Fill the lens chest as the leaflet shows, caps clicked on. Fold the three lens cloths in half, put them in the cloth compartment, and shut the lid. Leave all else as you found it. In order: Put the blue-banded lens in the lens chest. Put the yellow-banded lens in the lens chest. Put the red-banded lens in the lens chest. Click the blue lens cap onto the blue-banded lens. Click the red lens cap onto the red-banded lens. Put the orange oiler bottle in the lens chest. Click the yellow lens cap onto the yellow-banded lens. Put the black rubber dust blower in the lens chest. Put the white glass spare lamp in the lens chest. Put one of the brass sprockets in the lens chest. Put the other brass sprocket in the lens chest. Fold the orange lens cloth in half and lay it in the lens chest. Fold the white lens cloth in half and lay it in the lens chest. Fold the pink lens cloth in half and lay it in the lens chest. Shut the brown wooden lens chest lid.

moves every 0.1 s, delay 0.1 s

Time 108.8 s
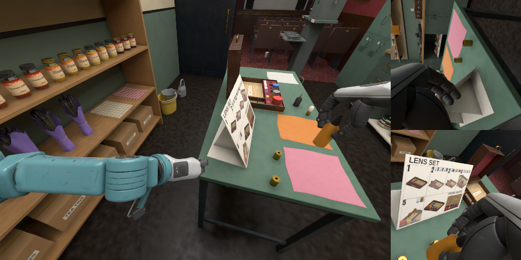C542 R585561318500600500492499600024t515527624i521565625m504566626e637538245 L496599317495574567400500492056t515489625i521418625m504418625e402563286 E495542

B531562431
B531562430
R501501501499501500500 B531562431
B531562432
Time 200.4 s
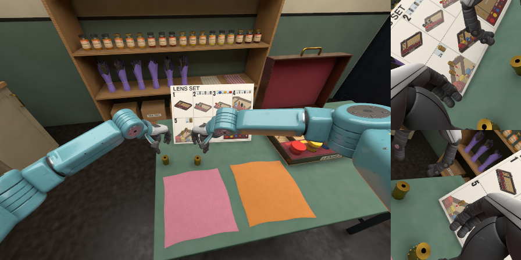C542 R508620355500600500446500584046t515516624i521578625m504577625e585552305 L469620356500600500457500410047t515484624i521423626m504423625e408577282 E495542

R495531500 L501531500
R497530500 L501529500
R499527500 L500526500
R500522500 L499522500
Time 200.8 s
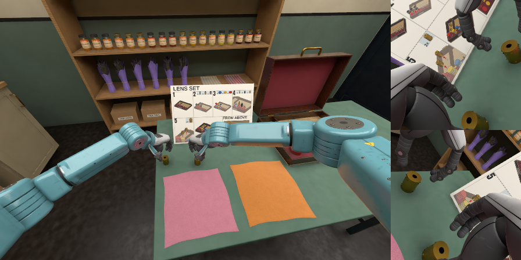C542 R505633355500600500446500584046t515516624i521578625m504577625e580560305 L469633356500600500457500410047t515484624i521423626m504423625e410582280 E495542

R500517500 L500517500
R500512500 L500511500
R500508500 L500507500
hold
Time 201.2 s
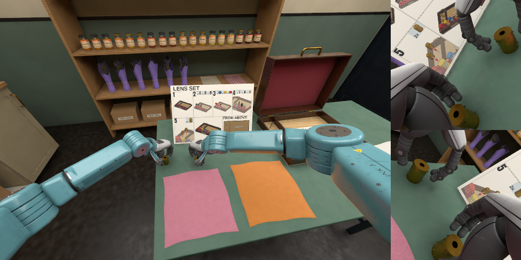C542 R505641355500600500446500584046t515516624i521578625m504577625e578564304 L469641356500600500457500410047t515484624i521423626m504423625e412585279 E495542

hold
L500500500
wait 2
Rt500505500i500494500m500495500 Lt500495500i500506500m500505500
Rt500511500i500489500m500490500 Lt500489500i500512500m500511500
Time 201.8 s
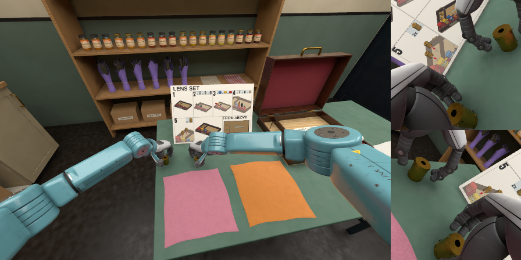C542 R505642355500600500446500584046t515516624i521578625m504577625e578565304 L469641356500600500457500410046t515484624i521423626m504423625e412585279 E495542

Rt500511500i500488500m500489500 Lt500489500i500513500m500512500
Rt500511500i500489500m500489500 Lt500489500i500506500m500511500
Rt500502500i500495500m500496500 Lt500495500i500505500m500505500
Ri500498500m501500500 Lt500499499i500504499m500501499
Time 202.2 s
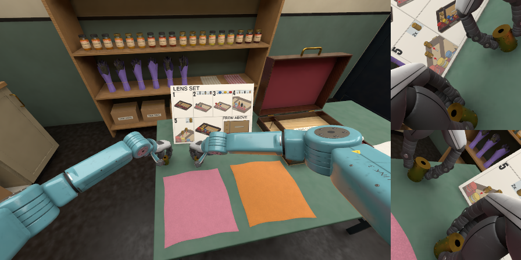C542 R505641355500600500446500584024t515526625i522565626m504565626e578565304 L469641356500600500457500410025t515474625i521435626m504434626e412585279 E495542

Rt501507498i499496498m500499499 Lt501493498i500508498m500502498
Rt502514496i499492497m500497498 Lt501487496i499510497m500504498
Rt502516496i499491497m500496498 Lt501488497i499508498
Ri500490497m500494498 Lm500504499
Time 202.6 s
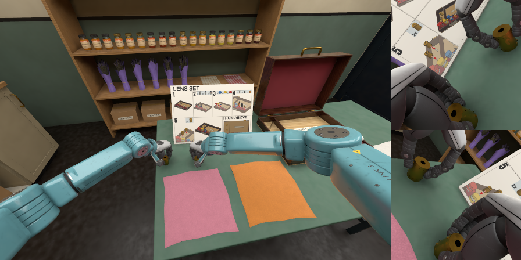C542 R505642355500600500446500584023t515527624i521564625m504566625e578565304 L469641356500600500457500410023t515473624i521437626m504435625e412585279 E495542

Rt501512497i500491498m500495499
Rt500510498i500493498m500496499
hold
Rm501496499
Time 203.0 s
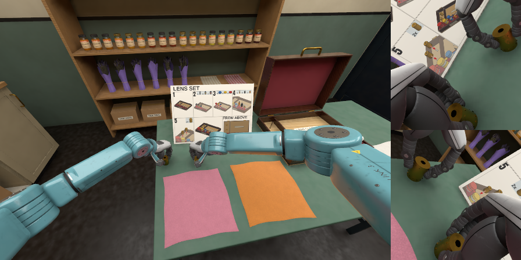C542 R505642355500600500446500584022t515527624i522563625m503565625e578565304 L469641356500600500457500410023t515473624i521437626m504435625e412585279 E495542

R500498500 L500497500
R500494500 L500494500
R501489500 L500488500
R501483500 L500483500
